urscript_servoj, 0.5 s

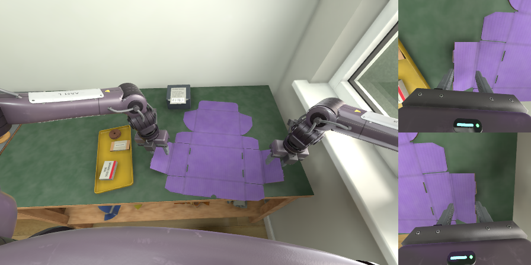R joints 83 56 -106 99 -65 -4 131, 453 -262 53, 0 9 -100, 1 -100 -9, 52. L joints 85 47 -109 100 -64 -5 141, 456 201 54, 1 -9 -100, -1 -100 9, 52. Torso joints 790. Base. Head 6 54. Camera 128 7 671, 58 6 -81, 10 -100 0
servoj([1.4399, 0.9831, -1.8463, 1.7279, -1.1386, -0.0638, 2.2869]) # right
rq_move(134) # right
servoj([1.4812, 0.8287, -1.8977, 1.7465, -1.1180, -0.0833, 2.4530]) # left
rq_move(134) # left
set_torso([0.790])
set_base([0.000, 0.000, 0.0000])
set_head([0.0982, 0.9483])

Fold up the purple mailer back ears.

servoj([1.4713, 0.9580, -1.7913, 1.7962, -1.1486, 0.0084, 2.3742]) # right
rq_move(140) # right
servoj([1.4955, 0.8011, -1.8171, 1.7997, -1.1294, -0.0215, 2.5262]) # left
rq_move(139) # left
set_torso([0.791])
set_base([0.000, 0.000, 0.0003])
